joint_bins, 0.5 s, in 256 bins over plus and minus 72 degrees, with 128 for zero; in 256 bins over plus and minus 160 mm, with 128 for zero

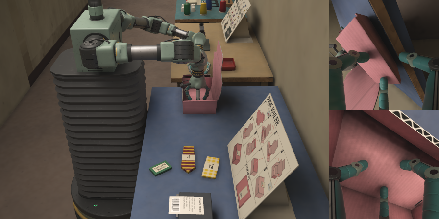R joints 93 2 -122 84 -102 69 149, 479 33 15, 0 1 -100, -3 100 1, 68, tips 0 -42 144, 36 21 144, -36 21 144. L joints 52 56 -66 79 -72 76 70, 493 243 55, 2 -83 -56, -1 56 -83, 63, tips 0 39 141, 33 -20 141, -34 -21 141. Torso joints 346. Base. Camera 433 -1546 980, -7 84 -54, 100 6 -4

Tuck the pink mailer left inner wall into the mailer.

128 128 128 128 128 128 128 129 128 128 128 128 128 128 127 128 128 133 126 128 141 123 120 148 114 128 128 128 129 129 128 129 129 128 128 128 128 128
